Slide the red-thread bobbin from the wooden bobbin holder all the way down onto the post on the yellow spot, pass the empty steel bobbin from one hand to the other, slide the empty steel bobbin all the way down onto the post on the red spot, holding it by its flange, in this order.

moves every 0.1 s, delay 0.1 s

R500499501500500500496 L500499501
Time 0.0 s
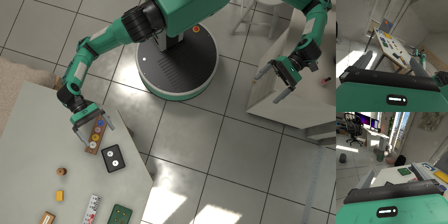C580 R435791275561513422433457440110e402844388 L590766317428511432434461564110e666806426

R498501502501499500500
R496504504503498501489
R491510507506496503500
R485516509510494504488 L500499502
R481520511514493505500
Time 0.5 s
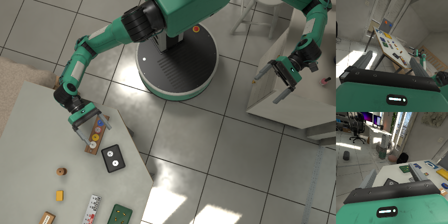C580 R433794276563520425436459435086e400842389 L590766316428511432434461564110e666806425

R478522513515492506487
R477524514516491506500
R477525515516490506487
R477524515516490506500
R477524515516491506488
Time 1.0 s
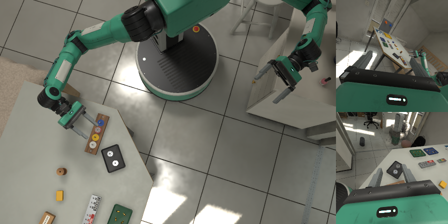C580 R420808283571547447453475415057e389830391 L590766317428511432433461564110e666806426

R477524515517491507500
R477524515517491507490
R481528513515492506500
R489534510513493505500
R498531505509495504500
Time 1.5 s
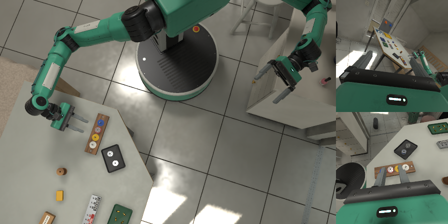C580 R409823290571566474469496405035e383820390 L590766317428511432434461564110e666806426

R504522501505497502500
R505511500
hold
hold
hold
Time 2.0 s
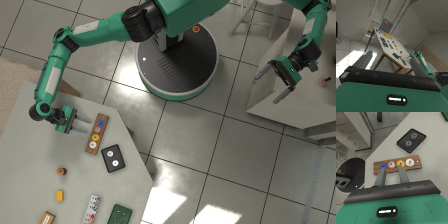C580 R410830289570568479471500404035e383820389 L590766316428511432434461564110e666806426

hold
hold
R501498502
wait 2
R501499501
R505501500
R511504499
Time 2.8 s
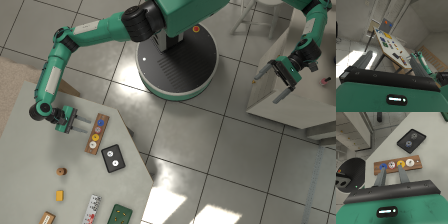C580 R411830289570568479471500404035e383820389 L590766317428511432433461564110e666806426

R518509498
R523513496500500501500
R519515497
R512515498
R505514500
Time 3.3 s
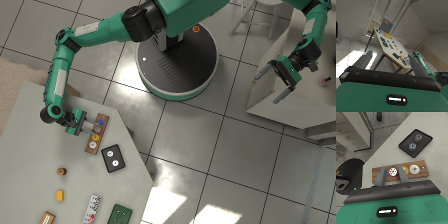C580 R420837288570569479471500404035e384823389 L590766316428511432433461564110e666806426

R502511501
R500506501
R500501501
hold
hold
R500499501500500500485
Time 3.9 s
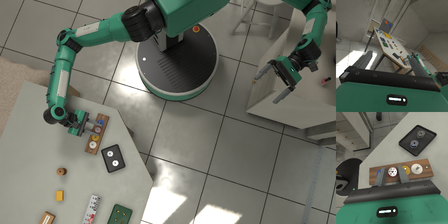C580 R421840288570568479471500404035e385824390 L590766316428511432433461564110e666806426

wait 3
R500499502500500500494
hold
hold
R500495502
R500492502
R500488502
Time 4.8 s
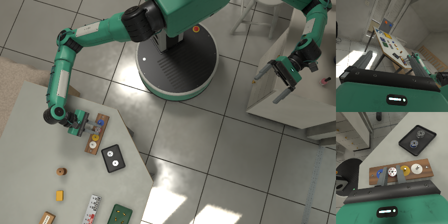C580 R420840288570568479471500404024e385824390 L590766316428511432433461564110e666806426

R500487502
R500486502
R500486501
R499487496
R497489489
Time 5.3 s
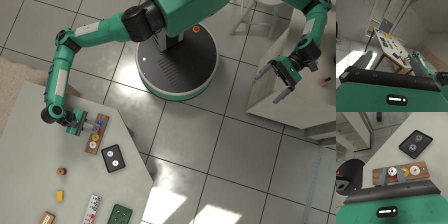C580 R420833288570569479471500404025e384821388 L590766317428511432434461564110e666806426

R495495483
R494500480e495491481
R495505486
R498507494
R500505499
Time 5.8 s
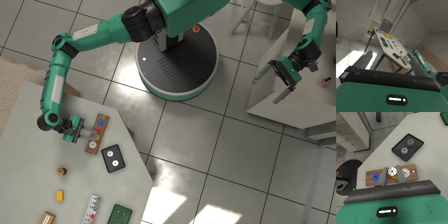C580 R418833279570569479471500404024e382819381 L590766316428511432433461564110e666806426

R500501501
hold
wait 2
R500499501
R500500500
R500502500
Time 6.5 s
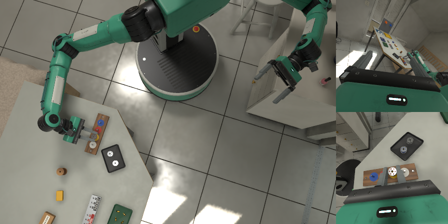C580 R418835279570569479471500404024e382819381 L590766317428511432433461564110e666806426

R500502501
R500503502
R500504501
R500505501
R500505501
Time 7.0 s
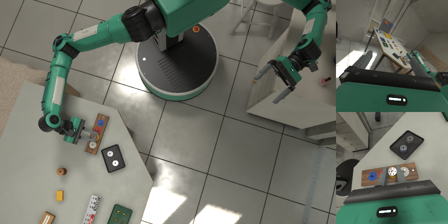C580 R418837279570568479471500404025e383820381 L590766317428511432434461564110e666806426

R500505501
R500505501
R500505501
R500504501
R500502501
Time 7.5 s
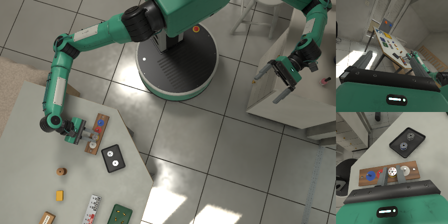C580 R418840279570568479471500404024e383821382 L590766316428511432433461564110e666806426

hold
hold
R500500501500500500510
R500500501500500500507
hold
hold
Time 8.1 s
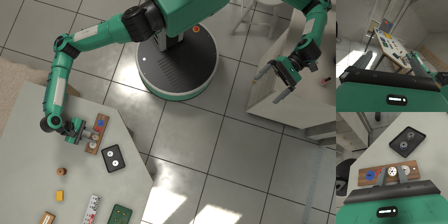C580 R418841279570568479471500404031e383821382 L590766316428511432433461564110e666806426

R501495502
R500490502
R501482499
R503472495
R509469486499502499506
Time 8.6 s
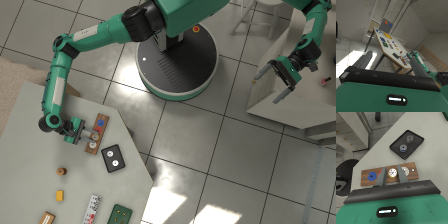C580 R418834278570568479471500404031e382819380 L590766317428511432433461564110e666806426

R517474472499505498500
R523481461499506498500
R525487456499507498500e499486465
R526495459498506497500e500488470
R525506467498505498500
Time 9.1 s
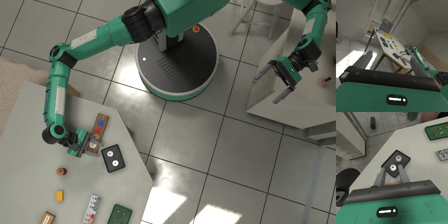C580 R429826259570565471462500408037e382813365 L590766316428511432433461564110e666806426

R521512477499503499500
R514513488
R507509496
hold
R501500502
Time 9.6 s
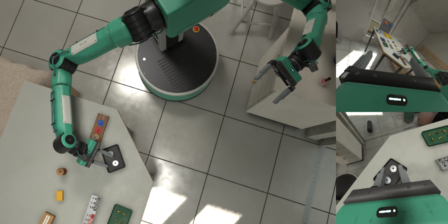C580 R436831252570565469460500408037e383813360 L590766316428511432433461564110e666806426

hold
hold
R503502499
R507506497
R512511494499501499500
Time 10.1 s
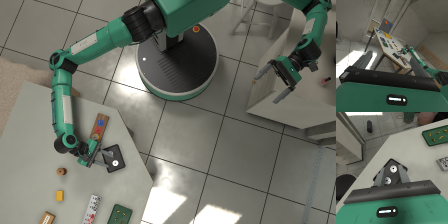C580 R437832252570565469460500409037e383813360 L590766317428511432433461564110e666806426

R515515494
R512516495
R507515498
R503513500
R501510501
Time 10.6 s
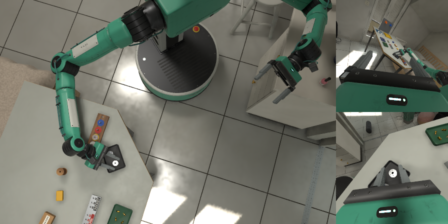C580 R442840249570564468459500409037e384815357 L590766316428511432434461564110e666806426

R500504501
hold
hold
R500499501500500500483
hold
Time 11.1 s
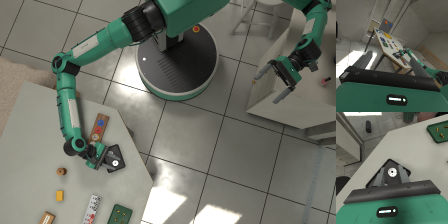C580 R442842249570564468459500409025e385816358 L590766317428511432433461564110e666806426

hold
hold
R501498502500500500495
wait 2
R500499501
hold
R500498501
R500495501e499492498 L500496502e499497499
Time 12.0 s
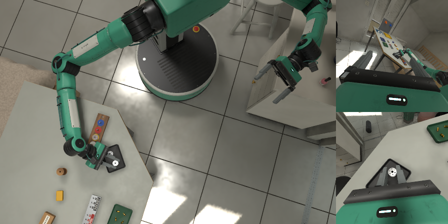C580 R442842249570564468459500409025e385816358 L590766316428511432434461564110e666806426

R500489501e499486498 L501490502e499491499
R500482501e499481498 L501482502e500484499
R500477502e500480499 L501477502e500480498
R501472501e500477498 L500472501e500476497
R501473501e500476498 L500473501e500475497
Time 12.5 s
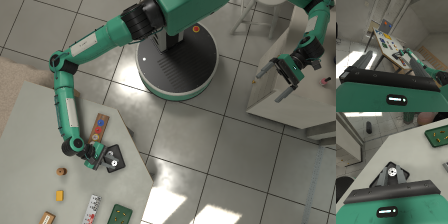C580 R442835249570564468459500409025e384806358 L590758317428511432434461564110e666798425

R500475501e500477498 L500476501e500477499
R500478502e500478499 L500478502e500479500
R500478502e500478499 L500478502e499480499
R500477502e500478499 L501478502e499480499
R500477501e500478498 L501478502e499479499
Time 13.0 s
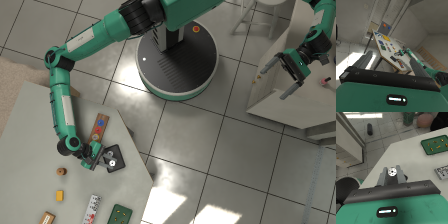C580 R442822249570564468459500409025e384795358 L590746316428511432434461564110e666786425

R500478501e501479498 L501478502e500479500
R501478501e501478498 L500478501e500479499
R501478501e500478499 L500479501e499479499
R500477502e500477498 L500478502e499479499
R500477502e500478499 L500478502e499479500
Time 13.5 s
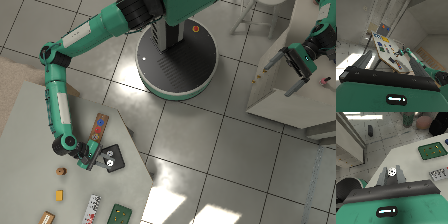C580 R442811249570564468459500409025e384784358 L590735316428511432433461564110e666775425

R500480502e501478499 L500481502e499481501
R500487501e501483499 L501488502e499486501
Re501492498 L501494502
R501498501
L500499501
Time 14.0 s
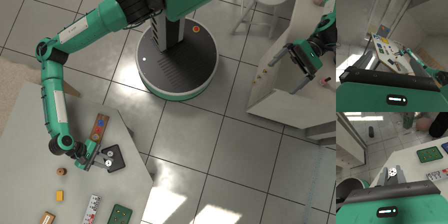C580 R442805249570564468459500409025e385777358 L590729317428511432433461564110e666769426

hold
hold
R507499504500499500500
R515500507500498500500
R529501511500497500500
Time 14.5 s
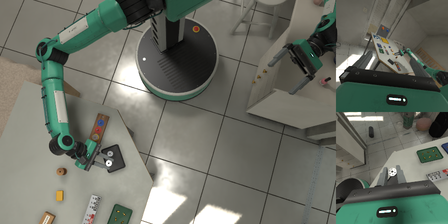C580 R444805250570564469460500409025e385777358 L590729316428511432433461564110e666769426

R541503515500496500500
R551504518500494500500
R555505520500493500500 L501500502
R556505521500493500500e502495486 L505504505500501499500
R557505521500494500500 L510511508500502497492
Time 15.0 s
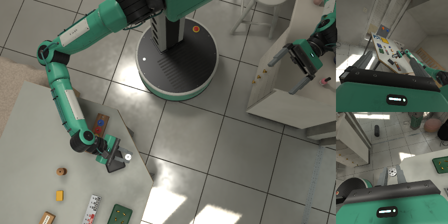C580 R464808257572564475467500406025e386778355 L590729316428511432433461564110e666769426

R557505521499494500500 L517519512500503495500
R557505521499493500500 L522527515500504494492
R557505521500493500500 L527534518500505492500
R557505521500493500500 L530538519500506491493
R556505521500494499500 L532540520500506490500
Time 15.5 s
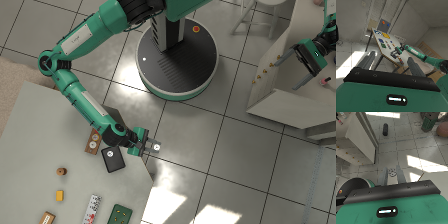C580 R497812269575565484479500402025e391776342 L601742323425520437434469568088e667774438

R556505521500494499500 L533541521501506490493
R556506522500493500500 L533540521501506490500
R556506523500493500500 L532540521501506490493
R555506524500493500500 L532540521500506490500
R555506524500493500500 L532541521500506490493
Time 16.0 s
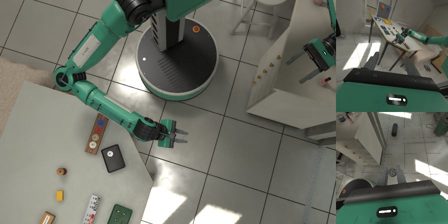C580 R526816280576564493491500400025e407790332 L618764334423534445437479575074e667776452

R555506525500493500500 L533541520501506490500
R554507526500493500500 L532541520501506490493
R553507527500493500500 L532540520501506490500
R552508528500493500500 L532540520501506490492
R551507528500493500500 L533540520501506489500
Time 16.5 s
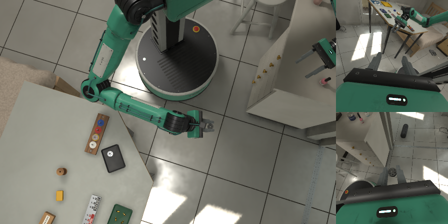C580 R551819292576565502503500400025e426802328 L633783343424546453443488581060e666776460

R551508529500493500500 L532541520500506489493
R551508530500494500500 L532541521500505490500
R550508531500493500500 L531540520501505490492
R549508531500493500500 L529535518501505490500
R549509531500493500500 L525530515501505492500
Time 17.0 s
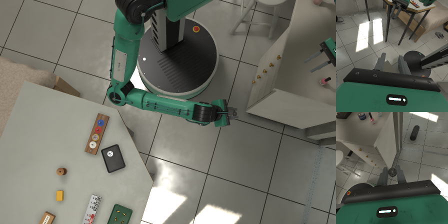C580 R578824308575565512515501401025e451812327 L651805354430560462450496586037e666776465

R548508532500493500500e547507502 L518523512501504494500
R548508533500493500500e546504502 L512516508500502495500
R548508533500493500500 L506508504500501497500
R548508533500493499500 L501501502
R547508533500493499500
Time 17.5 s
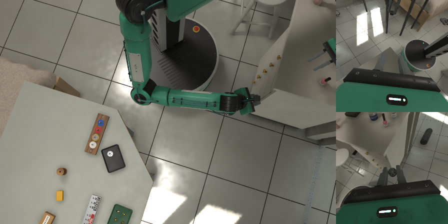C580 R607829327572565523530501404025e480816330 L660816360433567466455500589037e666776466

R547509533500493500500
R546509532500493500500e548494509
R545510530500494500500e545492509
R539514526500495500500
R532517521
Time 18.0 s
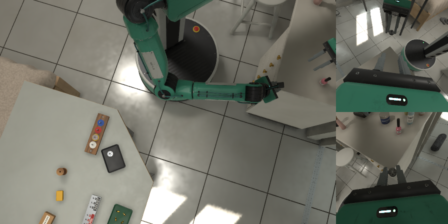C580 R629834342569565531540501408025e500814335 L660816360434567466455500589037e666776466

R525520516500498499500
R520520511
R514518507
R509513505
R503507503
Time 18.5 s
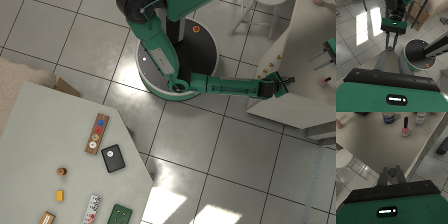C580 R643845350569564534544501410025e513813343 L660816360434567466455500589037e666776466

hold
hold
hold
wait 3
R498499499 L497498501
hold
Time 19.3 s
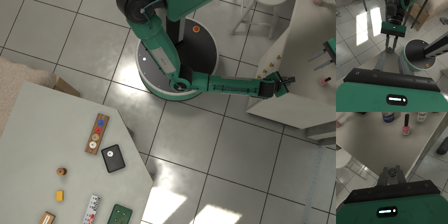C580 R644846350569564534543501410025e513813343 L660816360434567466455500589037e666776466

R498498500
hold
hold
R499500501
R499501500
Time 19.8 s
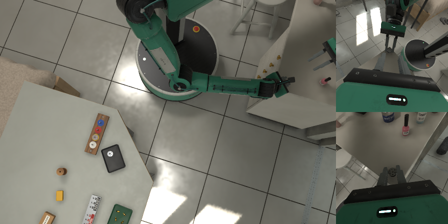C580 R644846350569564534543501410025e513813343 L660816360434567466455500589037e666776466

R499502500
R499503500
R498504501
R498505501
R498505500
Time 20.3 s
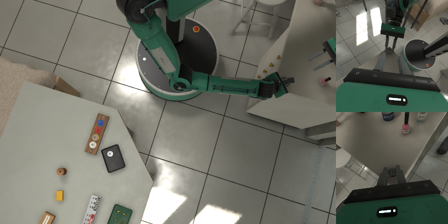C580 R644848350569564534543501410025e513813343 L660816360434567466455500589037e666776466

R499505500
R499504500
R499504501
R498504501
R498505501
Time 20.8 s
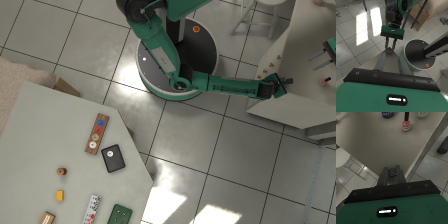C580 R644851350569564534543501410025e513814344 L660816360434567466455500589037e666776466

R499505500
R499504500
R499504500e503497497
R499499500e502499500
hold
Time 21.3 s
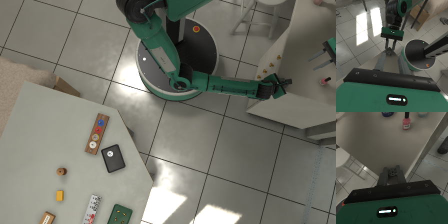C580 R644853350569564534543501410025e513814345 L659816360434567466455500589037e666776466

hold
hold
hold
hold
R498499500500500500511
hold
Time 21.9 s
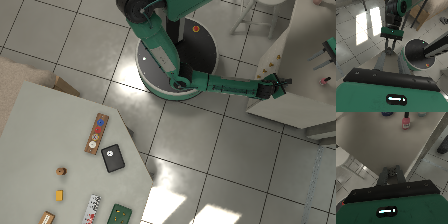C580 R644853350569564534543501410028e514814345 L660816360434567466455500589037e666776466

hold
R499498501
R499497501
R497493500
R495487498
R489477495503500500500
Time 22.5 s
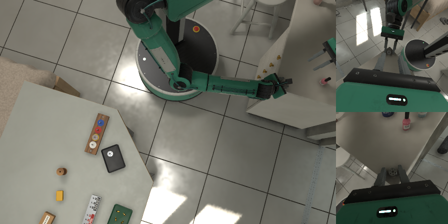C580 R643852350569564534543501410036e513814345 L660816360434567466455500589037e666776466

R484470492506501499500
R480470488511502498500
R477475486515502497505
R477478485518502496500
R477480486518502496500
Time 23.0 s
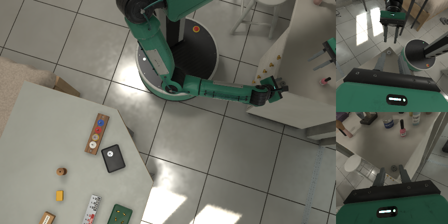C580 R633838344572554544541518411041e503817341 L659816360434567466455500589037e666776466

R477480485518502496500e483504496 L497503499
R477479485518502496500 L494509497
R476479484518502496500 L490519494
R476479485518502496500 L486527492
R477479484518502496500 L482535489
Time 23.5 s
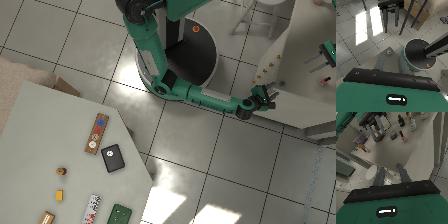C580 R623828336576535554539541418041e495819340 L657822358434567466455500589037e665778465

R477480485518502496500 L480538488
R478481485517501497500 L480536489
R481483487515501497500 L482531491
R486487491510501498500 L486522494
R491492495506501498500 L491513496
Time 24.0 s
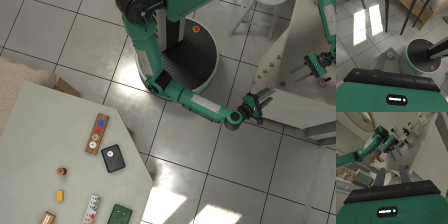C580 R612819328579514559539563433041e488821342 L648841352433567467455500589037e660788459

R495495498503501499500
L498501500
hold
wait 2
L496502499
L492506497
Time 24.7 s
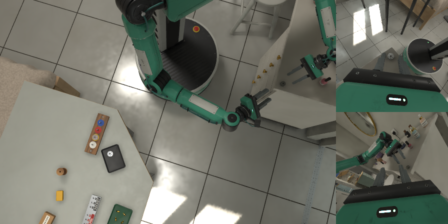C580 R611818327580512559539564434041e487822342 L647842352434567466455500589037e659789458

L487512494
L484515493
L486517495
L492516497
L497513499500499500500
